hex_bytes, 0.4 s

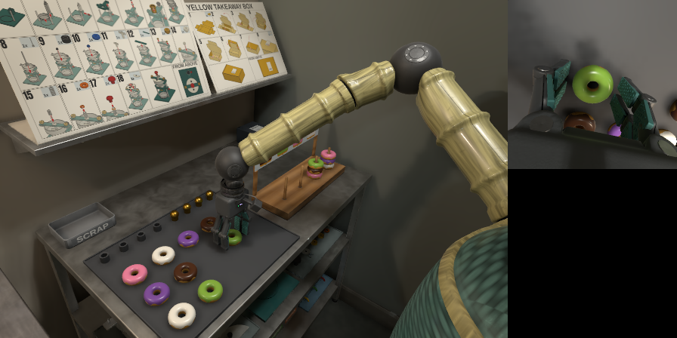R -40 620 711, 0 100 -1, -64 -1 -77, 74. Base. Camera 647, 2 49 87, 100 -4 0

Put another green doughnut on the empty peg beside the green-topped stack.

800800804800800800943800800800
